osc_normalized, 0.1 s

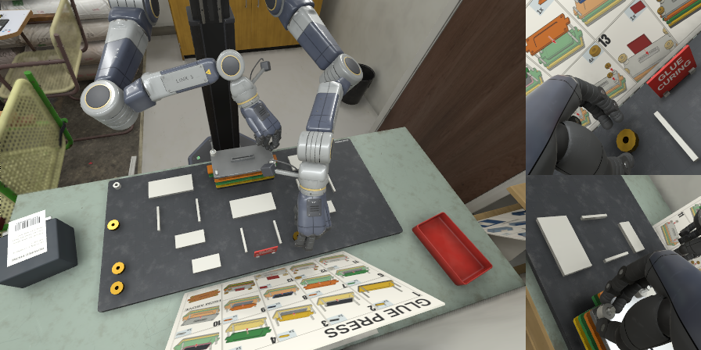R 426 76 99, 0 1 -100, 82 57 0, 13, tips 16 33 125, 24 62 126, 6 60 126, -10 43 56, -22 41 51. L 698 95 53, 0 0 -100, -98 18 0, 35, tips 15 -22 124, 24 -72 126, 6 -72 126, -10 -40 66, -21 -39 60. Base. Camera 870 -79 654, -51 18 -84, 25 97 5

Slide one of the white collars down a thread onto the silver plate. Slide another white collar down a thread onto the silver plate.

[-0.003, -0.032, 0.072, 0.000, 0.000, 0.000, 0.48, -0.001, -0.027, 0.000, -0.001, 0.032, -0.001, 0.000, 0.039, -0.001, 0.001, -0.008, 0.013, 0.000, 0.000, 0.000, 0.000, 0.000, 0.000, 0.000, 0.000, 0.000, 0.27, 0.000, 0.000, 0.000, 0.000, 0.000, 0.000, 0.000, 0.000, 0.000, 0.000, 0.000, 0.000, 0.000, 0.000, 0.000, 0.000, 0.000, 0.000]
